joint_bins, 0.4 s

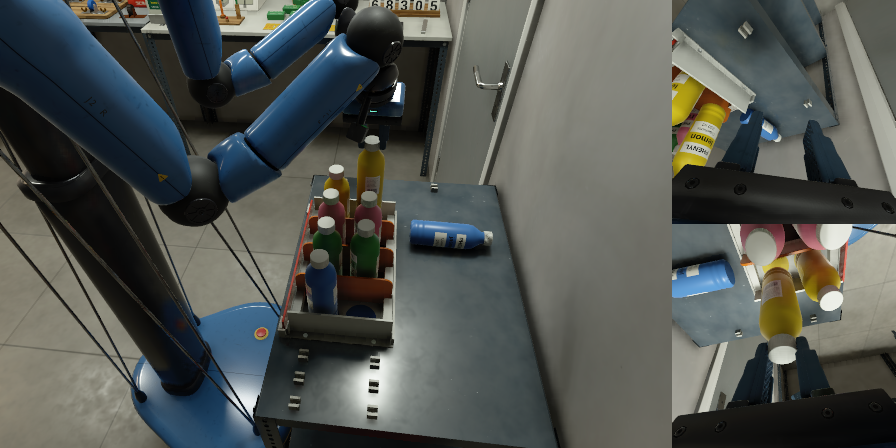R joints -33 15 110 19 -112 -46, 427 88 1100, 1 36 -93, -100 3 0, 28. L joints 32 -5 123 31 -108 -65, 417 299 1052, 35 -35 -87, 71 71 0, 46. Torso joints 829. Base. Camera 442 -555 1517, -9 71 -70, 99 12 -2

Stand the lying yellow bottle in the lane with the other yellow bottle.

132 131 107 138 127 72 49 128 128 128 128 128 128 124 128 128 128 128
